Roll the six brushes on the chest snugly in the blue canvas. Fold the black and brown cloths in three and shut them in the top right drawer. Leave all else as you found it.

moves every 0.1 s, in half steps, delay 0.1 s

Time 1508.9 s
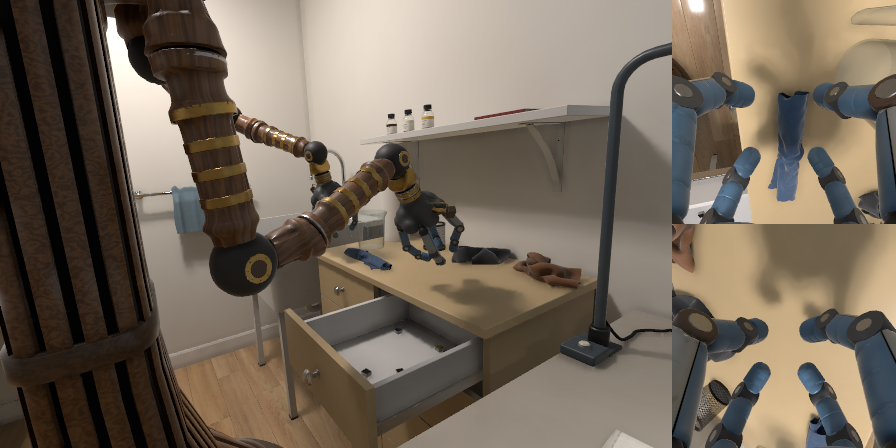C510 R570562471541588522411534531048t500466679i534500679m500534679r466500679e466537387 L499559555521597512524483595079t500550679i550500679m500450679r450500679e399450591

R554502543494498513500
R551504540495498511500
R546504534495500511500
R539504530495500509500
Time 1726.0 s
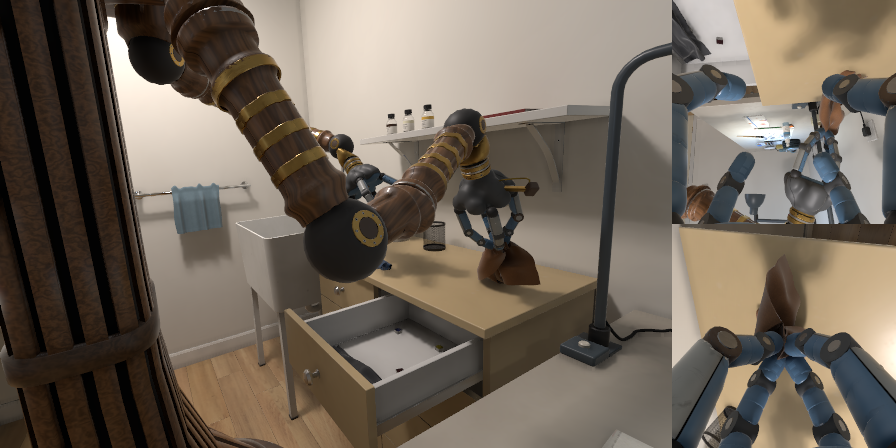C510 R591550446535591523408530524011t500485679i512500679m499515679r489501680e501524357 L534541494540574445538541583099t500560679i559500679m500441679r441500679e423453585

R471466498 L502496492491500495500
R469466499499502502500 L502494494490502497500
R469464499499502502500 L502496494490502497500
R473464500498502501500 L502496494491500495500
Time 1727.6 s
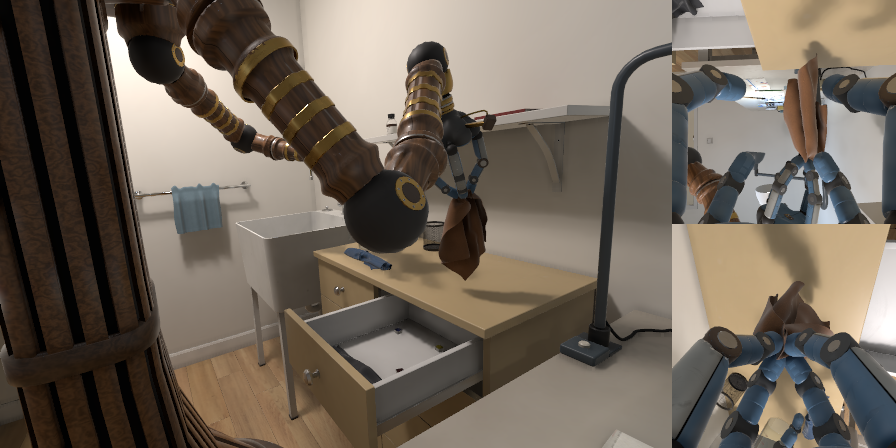C510 R571517447529594516407524528011t500485679i512500679m499515679r489501679e521511356 L536539490543557430543554572099t500560679i559500679m500441679r441500679e414472581

R489462501498500506500e561436476
R489464501498500506500e553442484
R489466501498500506500e545448488
R491470502498498506500e540452493
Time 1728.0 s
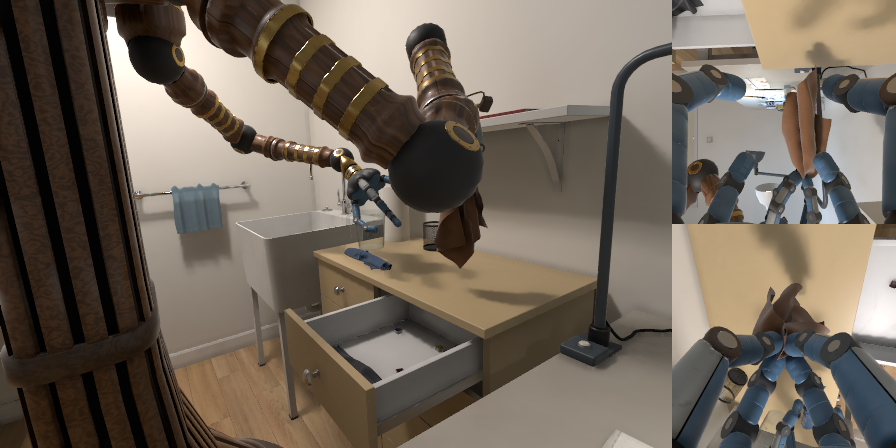C510 R569509447526595514407522528011t500485679i512500679m499515679r489501679e533498352 L536539490544557430543554572099t500560679i559500679m500441679r441500679e414472581

R493472502e533458495
R495476503499500504500e528464498
R496478501499500504500e523468500
R496480499e520472497
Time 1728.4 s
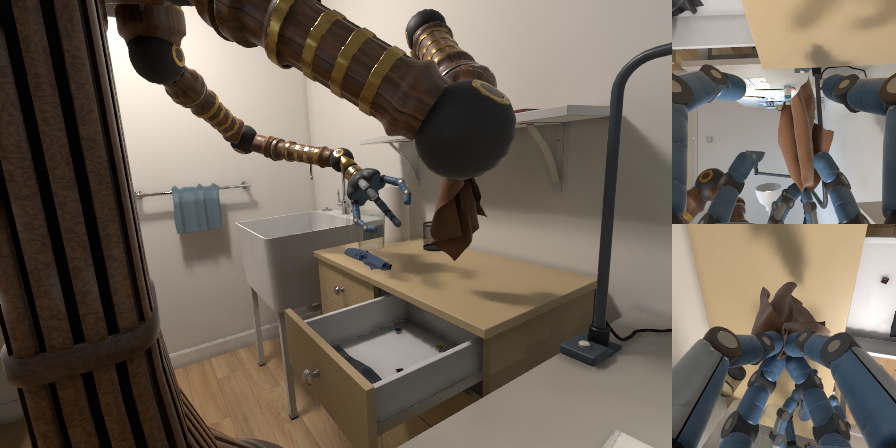C510 R569504448524596513406520528011t500485679i512500679m499515679r489501679e539490351 L536539490544557430543554572099t500560679i559500679m500441679r441500679e414472581

R496484501499500502500e520474497
R496486501e517476499
R498490499499500502500e511484499
hold
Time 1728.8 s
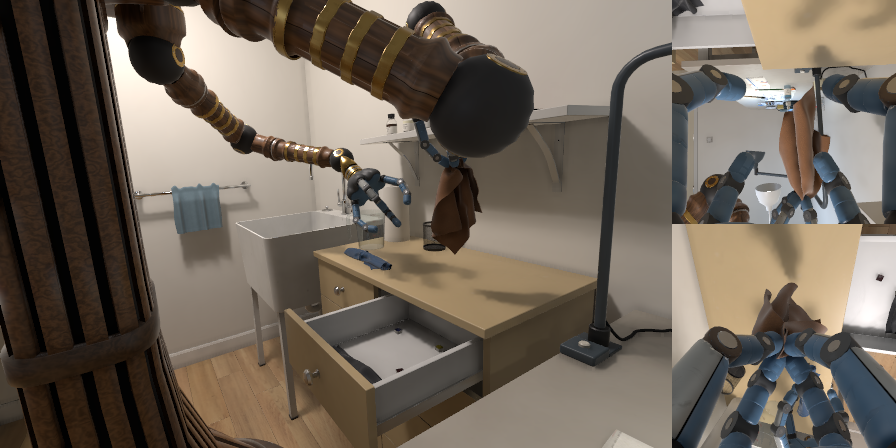C510 R568501448523596513406519527011t500485679i512500679m499515679r489501679e542486350 L536539490544557430543554572099t500560679i559500679m500441679r441500679e414472581

hold
hold
hold
hold
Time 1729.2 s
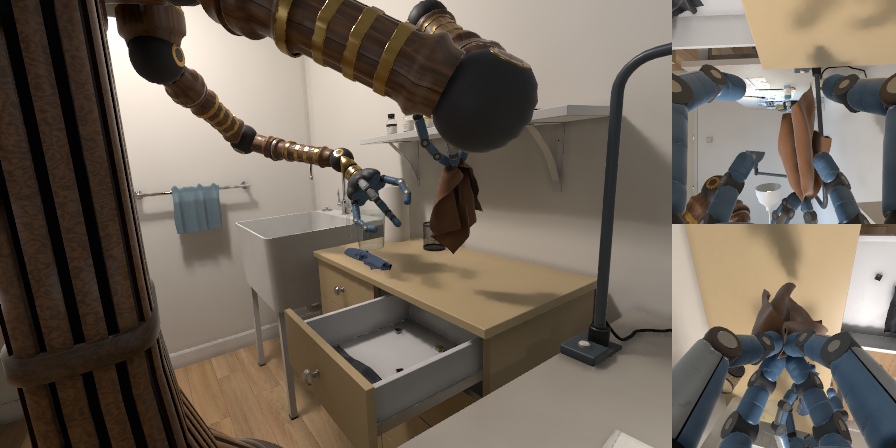C510 R568501448522597513406518527011t500485679i512500679m499515679r489501679e542486350 L536539490544557431543554572099t500560679i559500679m500441679r441500679e414472581

hold
hold
hold
hold
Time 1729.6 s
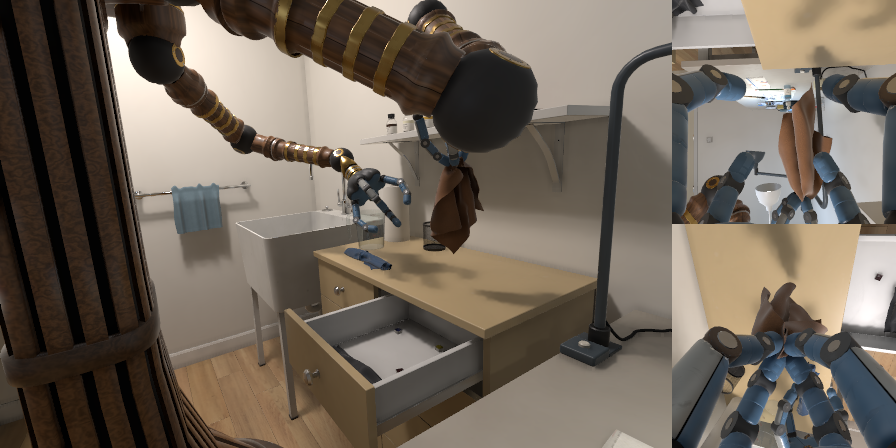C510 R568501448522597513406518527011t500485679i512500679m499515679r489501679e542486350 L536539490544557431543554572099t500560679i559500679m500441679r441500679e414472581

hold
hold
hold
hold
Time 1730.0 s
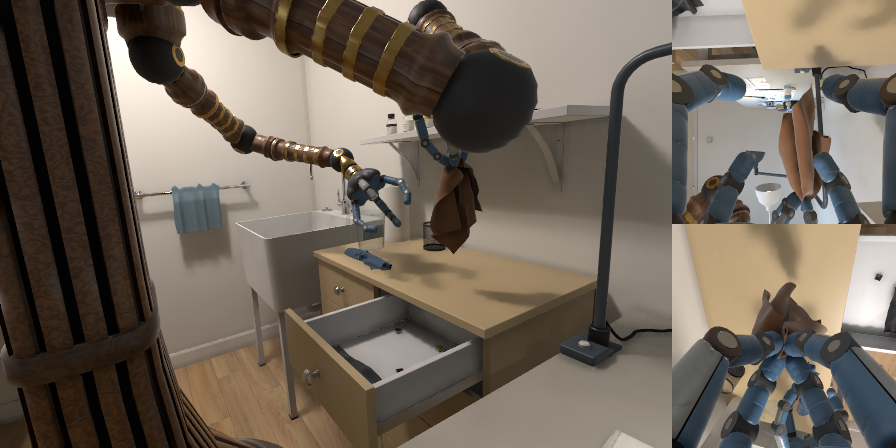C510 R568501448522597513406518527011t500485679i512500679m499515679r489501679e542486350 L536539490544557431543554572099t500560679i559500679m500441679r441500679e414472581

hold
hold
hold
hold
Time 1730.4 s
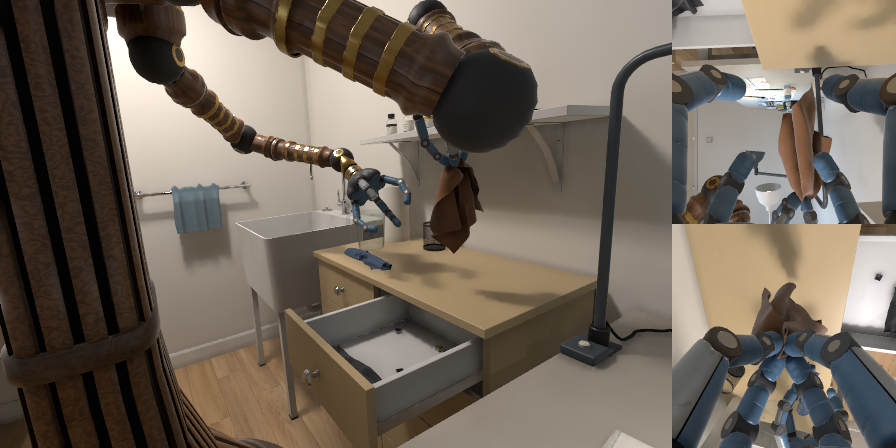C510 R568501448522597513406518527011t500485679i512500679m499515679r489501679e542486350 L536539490544557431543554572099t500560679i559500679m500441679r441500679e414472581

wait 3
R498498499502504501500e503492497 L497498497t500497500i498500500m500502500r503500500
R498498499502508501500e506486493 L497498495499498498500t500491500i492500500m500508500r508500500
R496498499502510501500e508484494 L495498494499496498500t500488500i488500500m500511500r512500500
R496498499504514501500e508484494 L494498492496494499500t500488500i488500500m500511500r512500500
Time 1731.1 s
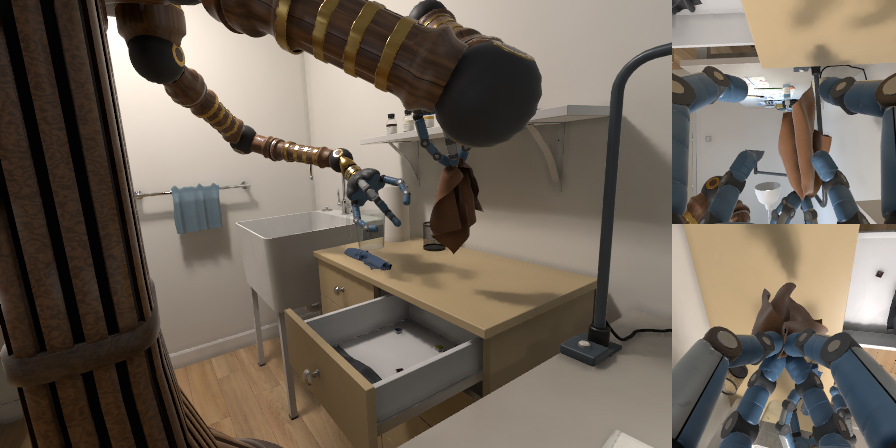C510 R568501448523597513407517534011t500485679i512500679m499515679r489501679e543483348 L536539489545556431542555572081t500550679i551500679m500449679r449500679e413472581

R498496499506518502500e511478491 L496498493496492499500t500493500i489500500m500511500r511500500
R498496499505520504500e514472489 L495500490497492497500t500495500i495500500m500504500r505500500
R498496499505522504500e514468487 L495500490495492496500t500496500i496500500m500504500r504500500
R498498499505524504500e514468487 L495500488495490496500t500497499i497500499m500502499r503500499
